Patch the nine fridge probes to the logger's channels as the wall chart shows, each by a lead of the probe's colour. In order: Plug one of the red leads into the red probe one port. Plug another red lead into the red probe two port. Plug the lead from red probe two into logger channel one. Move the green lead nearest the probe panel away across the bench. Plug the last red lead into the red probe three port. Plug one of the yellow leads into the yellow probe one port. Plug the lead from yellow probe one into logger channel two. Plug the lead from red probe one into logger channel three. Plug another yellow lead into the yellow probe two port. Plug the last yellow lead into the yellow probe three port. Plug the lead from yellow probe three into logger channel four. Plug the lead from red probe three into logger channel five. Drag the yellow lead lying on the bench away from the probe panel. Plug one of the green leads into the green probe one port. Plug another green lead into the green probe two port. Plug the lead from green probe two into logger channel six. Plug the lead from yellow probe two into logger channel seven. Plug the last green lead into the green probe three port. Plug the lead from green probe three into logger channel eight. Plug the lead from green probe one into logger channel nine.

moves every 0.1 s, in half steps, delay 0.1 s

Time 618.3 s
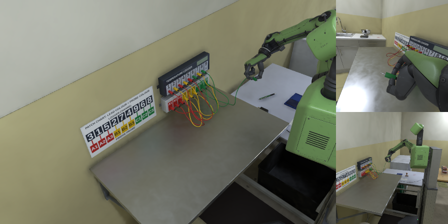C540 R590705545490584447404479484001t517534606i518557607m507545563r490543556e658632533

R490506505504510505500
R478514512508520510500
R468520520509534515500
R460524526510544521500t502512495i502488494
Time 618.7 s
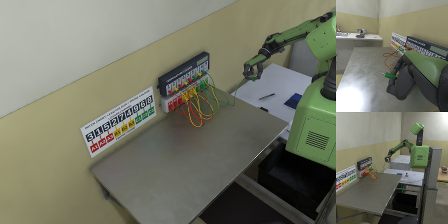C540 R587707547482586452403475493001t517534606i518557607m507545563r490543556e663636532

R454522528511550524500
R450518530509552523500t503514493i503486492
R452510531507554523500t503517491i504484489
R454506532504556524500t503519489i504482487
